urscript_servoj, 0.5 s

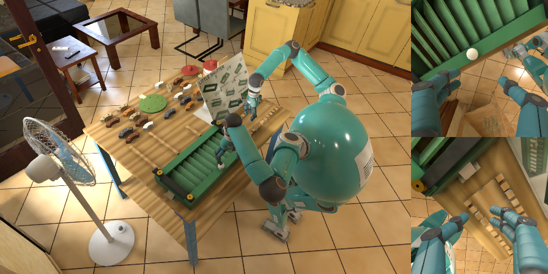R joints 149 36 -91 101 119 -78 126, 395 68 125, 0 0 -100, 82 -57 0, 37, tips 0 -28 146, 12 26 147, -12 26 147. L joints 116 135 -63 133 -59 99 -93, 282 412 167, 0 1 -100, -54 -84 -1, 68, tips 0 43 145, 12 -42 147, -12 -42 146. Torso joints 339. Base. Camera -121 1034 1122, 44 -51 -74, -75 -66 0
servoj([2.5942, 0.6340, -1.5873, 1.7709, 2.0710, -1.3613, 2.2047]) # right
rq_move(180) # right
set_thumb([0.000, -0.028, 0.146]) # right
set_index([0.012, 0.026, 0.147]) # right
set_middle([-0.012, 0.026, 0.147]) # right
servoj([2.0261, 2.3581, -1.1076, 2.3185, -1.0317, 1.7357, -1.6247]) # left
rq_move(117) # left
set_thumb([0.000, 0.043, 0.145]) # left
set_index([0.012, -0.042, 0.147]) # left
set_middle([-0.012, -0.042, 0.146]) # left
set_torso([0.339])
set_base([0.000, 0.000, 0.0000])

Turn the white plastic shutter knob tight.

servoj([2.5962, 0.6347, -1.5863, 1.7707, 2.0717, -1.3628, 2.2049]) # right
rq_move(179) # right
set_middle([-0.012, 0.026, 0.146]) # right
servoj([2.0601, 2.3647, -1.0929, 2.3067, -1.0014, 1.7864, -1.6232]) # left
rq_move(114) # left
set_thumb([0.000, 0.044, 0.145]) # left
set_index([0.012, -0.043, 0.147]) # left
set_middle([-0.012, -0.043, 0.146]) # left
set_base([0.000, 0.000, -0.0001])
